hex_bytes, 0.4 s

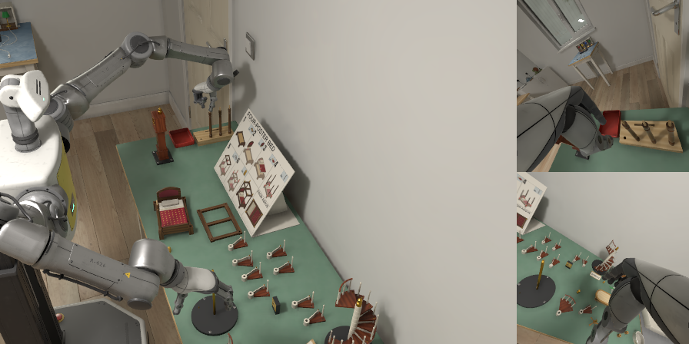R -111 1065 793, 0 100 0, 97 0 25, 104, tips 9 -10 133, 25 112 135, 7 113 135, -11 113 131. L -182 1173 1856, 3 100 5, 82 0 -57, 12, tips 15 -30 134, 16 -70 135, 7 -47 80, -11 -43 71. Base. Camera 1376, 2 63 77, 100 -3 0

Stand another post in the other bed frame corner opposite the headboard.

8048027FF80080080000080080080080080080080080080080080080095C7508277F27478E1E18800800800800800800800800800800800800800800800
